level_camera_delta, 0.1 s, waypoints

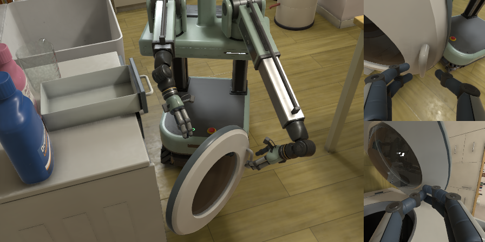R -31 938 941, 35 58 -74, 24 -81 -53, 0, tips 0 -4 144, 12 4 146, -12 4 146. L 245 1149 994, -60 68 42, 57 0 82, 47, tips 0 30 145, 12 -37 146, -12 -32 147. Camera 1596, -4 68 73, 100 5 0

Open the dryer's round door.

R536517496489501496500t500501500i500499500m500499500 L582471555496477493498t500502500i500506501m500500500
